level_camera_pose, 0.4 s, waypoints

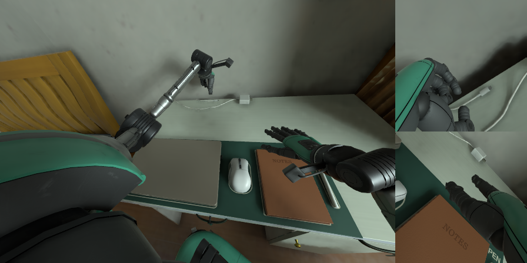R 215 406 226, -1 99 14, -8 -14 99, 49, tips 68 88 87, 34 146 93, 6 157 98, -23 148 93, -49 124 82. L 17 367 634, -1 100 0, -14 0 -99, 9, tips 18 -29 107, 18 -64 107, 6 -43 75, -10 -40 66, -21 -39 60. Base. Head 39 35. Camera 1197, -11 72 69, 99 15 0
R554602307499599514492486599049t500500500i500500500m500500500r500500500l500500500 L504592409499600500486500401009t500500500i500500500m500500500r500500500l500500500 B500500500 E500500

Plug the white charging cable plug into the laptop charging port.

Rl500500499 L507597412499600500487500401010t500500499 E501500
